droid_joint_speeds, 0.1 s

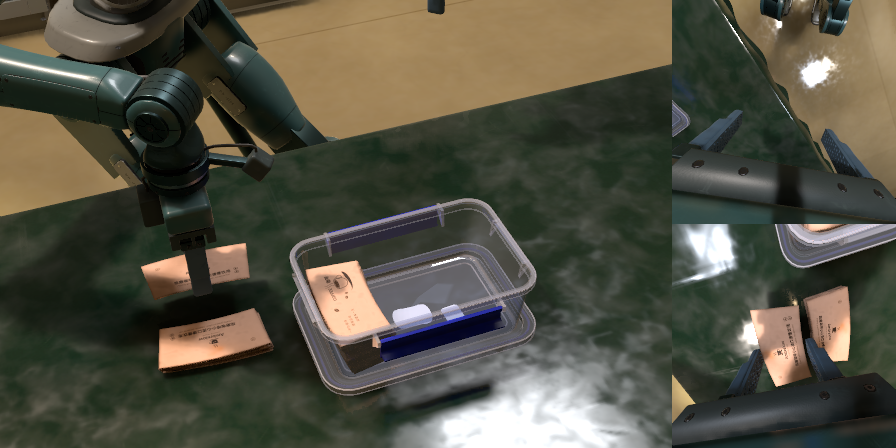R joints 39 87 -45 101 -93 85 -31, 373 -492 57, -1 0 -100, 69 -72 -1, 60. L joints 98 8 -84 76 -84 99 -111, 480 -20 191, 0 0 -100, 0 100 0, 110. Torso joints 293. Camera 923 -1106 801, -39 65 -66, 88 47 -6

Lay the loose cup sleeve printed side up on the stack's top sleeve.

[0.08, -0.29, 0.04, -0.50, -0.20, 0.11, -0.23, 0.48, 0.00, 0.00, 0.00, 0.01, 0.00, 0.00, 0.01, 0.00, 0.000]
